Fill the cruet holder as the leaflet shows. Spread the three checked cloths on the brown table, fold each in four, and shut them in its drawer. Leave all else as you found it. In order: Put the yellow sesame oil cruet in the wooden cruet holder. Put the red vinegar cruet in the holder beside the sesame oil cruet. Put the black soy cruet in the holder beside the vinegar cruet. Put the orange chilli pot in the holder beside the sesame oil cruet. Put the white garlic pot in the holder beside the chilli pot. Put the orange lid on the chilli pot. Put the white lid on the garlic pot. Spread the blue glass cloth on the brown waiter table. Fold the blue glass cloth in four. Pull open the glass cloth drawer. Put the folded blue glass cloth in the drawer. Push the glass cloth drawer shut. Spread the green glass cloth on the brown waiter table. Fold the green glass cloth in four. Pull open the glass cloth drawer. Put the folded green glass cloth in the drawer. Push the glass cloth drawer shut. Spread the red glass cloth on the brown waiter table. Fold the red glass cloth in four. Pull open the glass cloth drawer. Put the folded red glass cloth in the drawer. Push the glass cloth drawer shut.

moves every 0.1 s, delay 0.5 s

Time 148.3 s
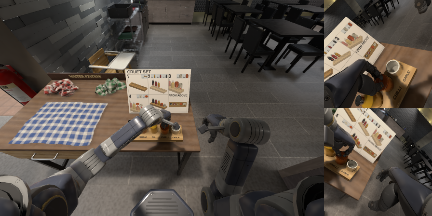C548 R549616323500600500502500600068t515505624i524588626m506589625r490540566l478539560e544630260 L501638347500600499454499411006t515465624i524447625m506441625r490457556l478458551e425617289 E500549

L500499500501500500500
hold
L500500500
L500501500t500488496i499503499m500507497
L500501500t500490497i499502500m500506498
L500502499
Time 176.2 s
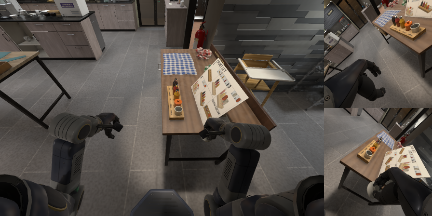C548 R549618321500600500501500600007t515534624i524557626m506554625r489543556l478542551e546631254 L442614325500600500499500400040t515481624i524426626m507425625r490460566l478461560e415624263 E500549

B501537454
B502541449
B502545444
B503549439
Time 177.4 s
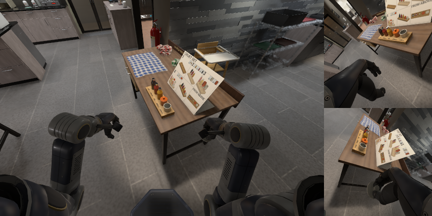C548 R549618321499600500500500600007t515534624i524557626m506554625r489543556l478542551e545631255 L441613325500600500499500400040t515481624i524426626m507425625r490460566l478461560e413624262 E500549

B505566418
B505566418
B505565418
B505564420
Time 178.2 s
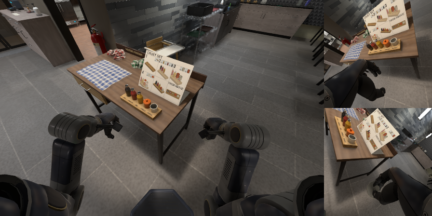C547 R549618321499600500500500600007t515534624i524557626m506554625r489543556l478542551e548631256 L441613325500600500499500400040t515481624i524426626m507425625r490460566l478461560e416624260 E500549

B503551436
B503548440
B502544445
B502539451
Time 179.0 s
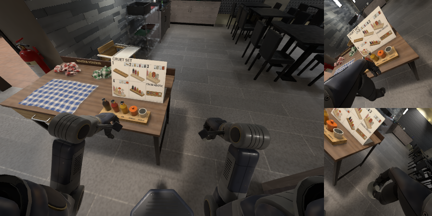C548 R549618321500600500501500600007t515534624i524557626m506554625r489543556l478542551e546631254 L442614325500600500499500400040t515481624i524426626m507425625r490460566l478461560e414624262 E500549

B500514482
B500509488
B500505495
B501506499
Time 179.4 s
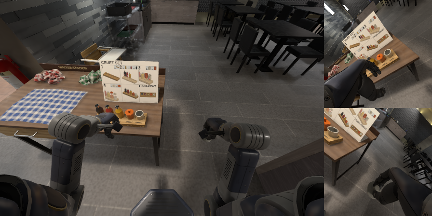C548 R549618321500600500500500600007t515534624i524557626m506554625r489543556l478542551e547631255 L442614325500600500499500400040t515481624i524426626m507425625r490460566l478461560e415624261 E500549

B504515501
B508528500
B512539500
B514548500
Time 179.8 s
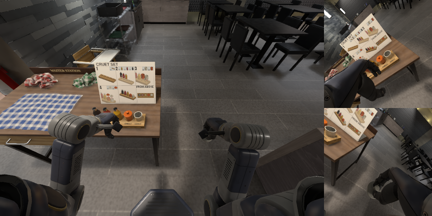C548 R549618321500600500500500600007t515534624i524557626m506554625r489543556l478542551e546631254 L442614325500600500499500400040t515481624i524426626m507425625r490460566l478461560e414624262 E500549

B516555501
B517559501
B517560500
B517559500
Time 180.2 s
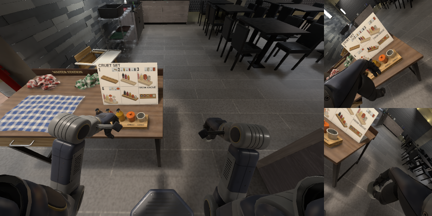C547 R548619321499600500501500600007t515534624i524557626m506554625r489543556l478542551e545631254 L441613325499600500498500400040t515481624i524426626m507425625r490460566l478461560e414624262 E500549

B517556500
B515550500
B512542500
B509532501
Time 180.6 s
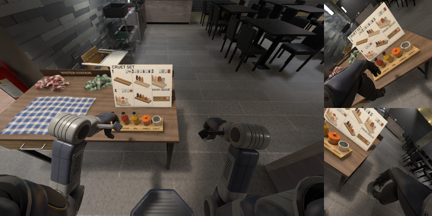C548 R549618321499600500500500600007t515534624i524557626m506554625r489543556l478542551e549631253 L441614325500600500499500400040t515481624i524426626m507425625r490460566l478461560e417624261 E500549

B506521501
B503510500
hold
hold
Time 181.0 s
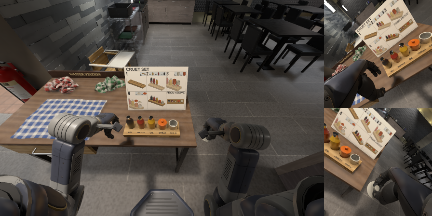C548 R549618321500600500501500600007t515534624i524557626m506554625r489543556l478542551e546631254 L442614325500600500498500400040t515481624i524426626m507425625r490460566l478461560e415624262 E500549

hold
hold
hold
hold
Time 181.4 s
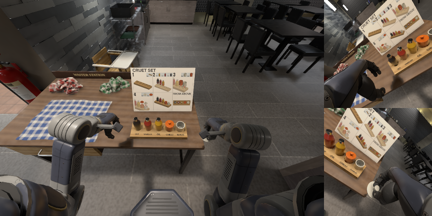C548 R550618321500600500501500600007t515534624i524557626m506554625r489543556l478542551e547631254 L442614324500600500499500400040t515481624i524426626m507425625r490460566l478461560e415624262 E500549

hold
hold
R497501504500499500500
R492502510
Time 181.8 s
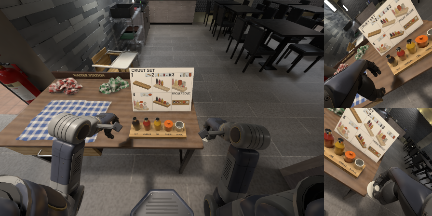C548 R549618321499600500501500600007t515534624i524557626m506554625r489543556l478542551e545631254 L441613325500600500499500400040t515481624i524426626m507425625r490460566l478461560e413624262 E500549

R486503517500498500500
R481505522500497500500
R478506527500496500500
R476507530501496500500
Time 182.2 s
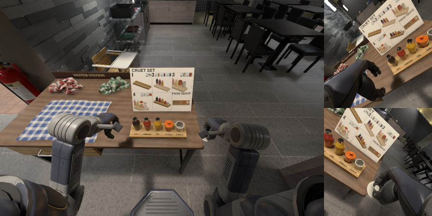C548 R549618321500600500500500600007t515534624i524557626m506554625r489543556l478542551e545631254 L441613325500600500499500400040t515481624i524426626m507425625r490460566l478461560e414624262 E500549

R475507531501496500500
R475507531500496500500
R476510529500496500500
R479515525501497500500
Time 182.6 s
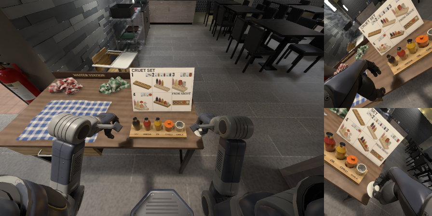C548 R543620328500600500497500600007t515534624i524557626m506554625r489543556l478542551e545631258 L441614325500600500499500400040t515481624i524426626m507425625r490460566l478461560e414624262 E500549

R484519517501498500500
R488521509
R493518504
R496512502
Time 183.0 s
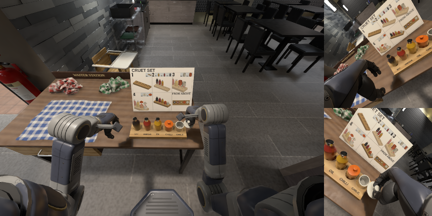C548 R531624344500600499490501600007t515534624i524557626m506554625r489543556l478542551e542629266 L441614325500600500499500400040t515481624i524426626m507425625r490460566l478461560e414624262 E500549

R499505501
R500501499
hold
hold
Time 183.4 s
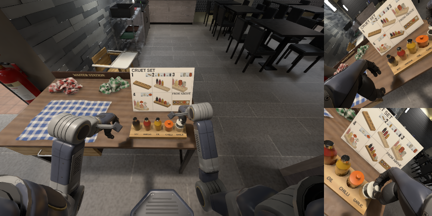C548 R524633351500600499488501599007t515534624i524557626m506554625r489543556l478542551e541629267 L441614324500600500499500400040t515481624i524426626m507425625r490460566l478461560e414624262 E500549

hold
hold
R501500499
R501501499
R501501498
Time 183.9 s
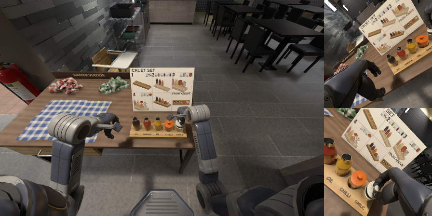C548 R523635352500600500488500599007t515534624i524557626m506554625r489543556l478542551e541629265 L441614324500600500499500400040t515481624i524426626m507425625r490460566l478461560e414624262 E500549

R501502498
R501502499
R501503499
R501503499500500501500
R501503499
R501503499
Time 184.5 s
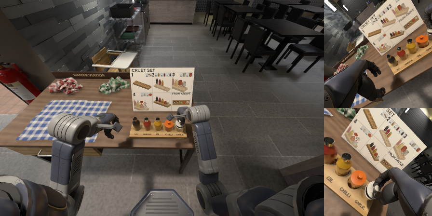C548 R523636352500600500488500599007t515534624i524557626m506554625r489543556l478542551e541629265 L441614324500600500499500400040t515481624i524426626m507425625r490460566l478461560e414624262 E500549

R500503499
R500502499
R500502499
R500503499
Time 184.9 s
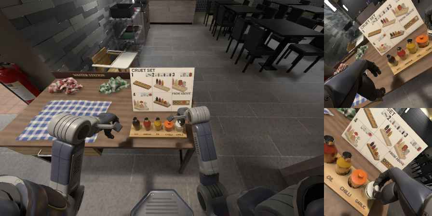C548 R523637352500600500488500599007t515534624i524557626m506554625r489543556l478542551e542630264 L441614324500600500499500400040t515481624i524426626m507425625r490460566l478461560e414624262 E500549

R500503499
R501503498
R501504498
hold
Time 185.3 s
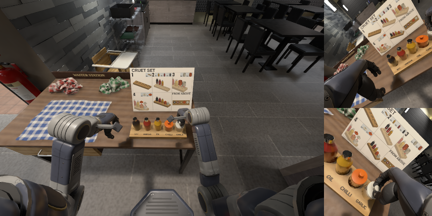C548 R523638352499600500488500599007t515534624i524557626m506554625r489543556l478542551e542630263 L441614324500600500499500400040t515481624i524426626m507425625r490460566l478461560e414624262 E500549

R501500499500500500500
hold
hold
hold
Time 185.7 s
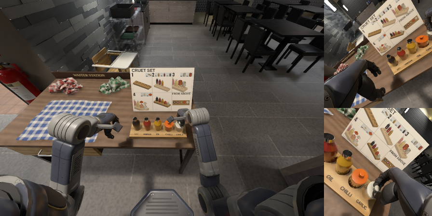C548 R523639352499600501488499599007t515534624i524557626m506554625r489543556l478542551e542630263 L441613325500600500499500400040t515481624i524426626m507425625r490460566l478461560e414624262 E500549

hold
hold
Rt501509498i499494498m500497499
R500500499499500499500t500503499i500498499m500499499
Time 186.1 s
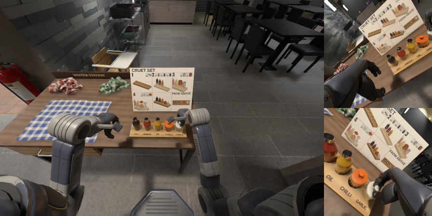C548 R523639352499600501488499599007t515534624i524557626m506554625r489543556l478542551e542630262 L441614325500600500499500400040t515481624i524426626m507425625r490460566l478461560e414624262 E500549

Rt500499500i500501500m500501500
R500500499500500500500t500498500i500503500m500502500
Rt500497500i500504500m500504500
Rt500495500i500506500m500506500
Rt500485500i501515500m500518500r500498503l500499501
Rt500476499i501522499m500523499r500498506l501498505
Rt500477499i500522499m500518500r500499504l500499504
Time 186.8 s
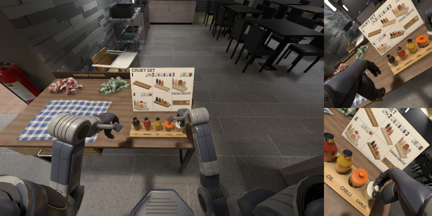C548 R523639352500600500488500599008t515533624i524557625m506555625r489543556l478542551e542630263 L441614325500600500499500400040t515481624i524426626m507425625r490460566l478461560e414624262 E500549

Rt500493500i498512499m500510500r500500502l501499505
Rt500504500i499500500m500501500r500500502l501499504
Rt500507501i500495501m500498500l501499504
Ri500495501r500500502l500500502
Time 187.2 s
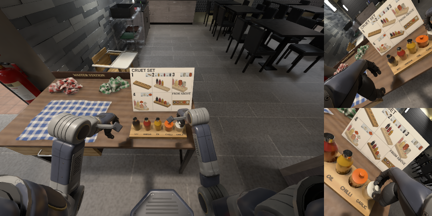C548 R523639352500600500488500599023t515527624i524565625m506564625r490542557l478542551e542630263 L441614325500600500499500400040t515481624i524426626m507425625r490460566l478461560e414624262 E500549

Rr500500502l500500501
Rr500500502
R501498499r500500502 Lt500505500i500495500m500495500
R501492499
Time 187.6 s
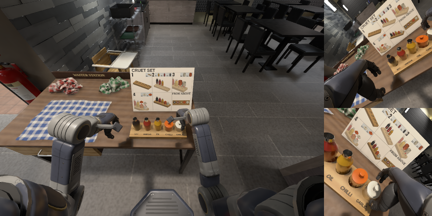C548 R523639351500600500488500599058t515510624i523585624m506582625r490541562l479539557e542630262 L441614325500600500499500400040t515481624i524426626m507425625r490460566l478461560e414624262 E500549

R501484499
R500475499 L500501499
R501468498
R505466495 L500501499
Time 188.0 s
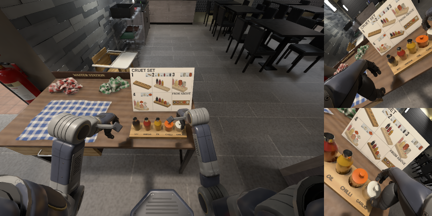C548 R523639351500600500488500599051t515514625i523580625m506579625r490541565l478539559e542630262 L441614325500600500499500400041t515481624i524426626m507425625r490460566l478461560e414624262 E500549

R510469490 L501501498
R517477482500502500500 L501501498
R524486476500504500500 L500501499
R528492471500504500500 L500501499
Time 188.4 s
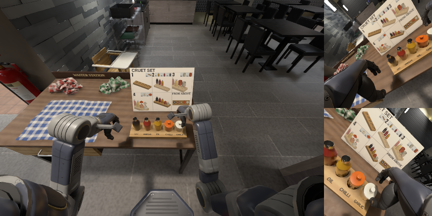C548 R523631351500600500488500599051t515514625i523580625m506579625r490541566l478539559e541629266 L441614325500600500499500400050t514486624i524421626m507421625r490460566l478461560e414625262 E500549

R531495469499504500500 L501502499
R532496468499504500500
R531497469500504500500 L500501499
R527497473500504499500 L500501499
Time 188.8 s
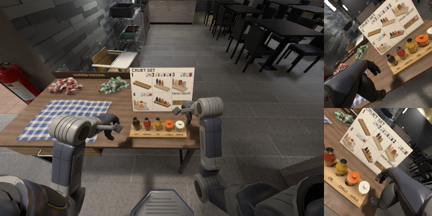C548 R529619346500600501490499599050t515514625i523580625m506579625r490541566l478539559e540627272 L441615324500600500498500400050t514486624i524421625m507420625r490460566l478461560e415625260 E500549

R522497477499503499500 L500501499
R515498484499502500500
R509499490 L500500499
R504499495
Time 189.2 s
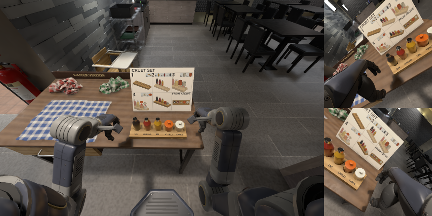C548 R542617332499600501496499600050t515514625i523580625m506579625r490541566l478539559e543629266 L441615324500600500499500400050t514486624i524421625m507420625r490460566l478461560e416626260 E500549

hold
hold
hold
B500503500
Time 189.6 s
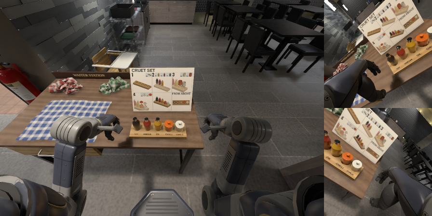C548 R550616324500600500500500600050t515514625i523580625m506579625r490541566l478539559e545630261 L441616325500600500499500400050t514486624i524421625m507420625r490460566l478461560e416626259 E500549

B500512500
B501525499
R496499499 B502537499
B502546499
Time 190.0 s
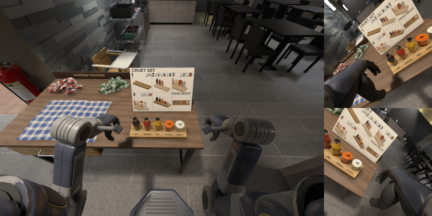C548 R551616323500600500500500600050t515514625i523580625m506579625r490541566l478539559e545630261 L441616324500600500499500400050t514486624i524421626m507420625r490460566l478461560e416626259 E500549

L496501499 B502554499
B502559499
B502561499
B502560499
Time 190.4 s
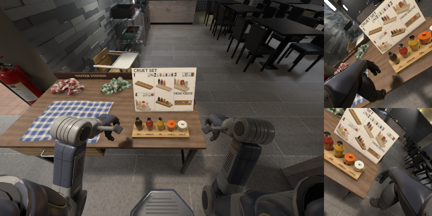C548 R550616323499600500500500600050t515514625i523580625m506579625r490541566l478539559e545630261 L440615325499600500498500400050t514486624i524421625m507420625r490460566l478461560e416626259 E500549

B502558498
B502553498
B501545499
B501536500
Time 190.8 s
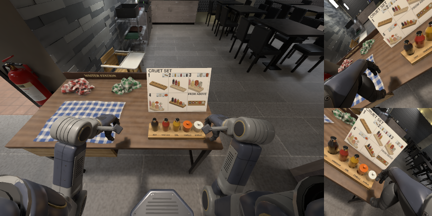C548 R551616323500600500500500600050t515514625i523580625m506579625r490541566l478539559e545630261 L441616324500600500499500400050t514486624i524421625m507420625r490460566l478461560e416626259 E500549

B501525500
B501513500
B500506500
B501508500
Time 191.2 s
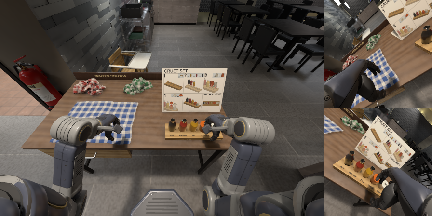C548 R552616323500600500500500600050t515514625i523580625m506579625r490541566l478539559e546630261 L442616324500600500499500400050t514486624i524421625m507420625r490460566l478461560e417626259 E500549

B503517499
B505528500
B507538500
B509545500
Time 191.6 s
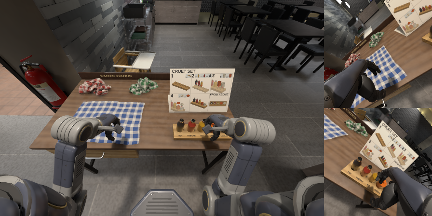C548 R552616323500600500500500600050t515514625i523580625m506579625r490541566l478539559e547630260 L442616324500600500498500400050t514486624i524421626m507420625r490460566l478461560e418626259 E500549

B510551500
B510556500
B511561499
B511563499
